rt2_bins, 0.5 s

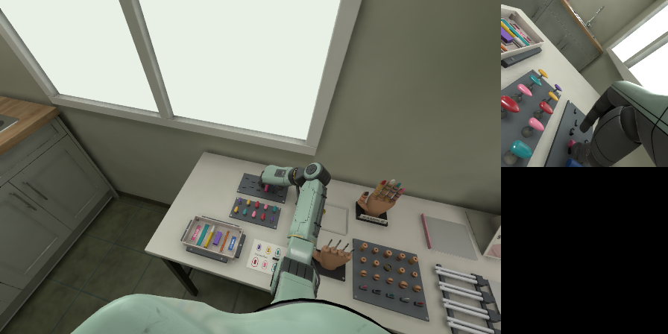R 567 373 66, 14 29 -95, -34 91 23, 10, tips 19 35 149, 21 77 150, 8 52 90, -13 48 79. Base. Head 41 49. Camera 89 52 847, 50 44 -75, 66 -75 0

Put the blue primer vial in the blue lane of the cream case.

0 162 122 120 143 129 127 233 128 128 128 128 128 128 128 128 128 128 128 128 128 128 128 128 128
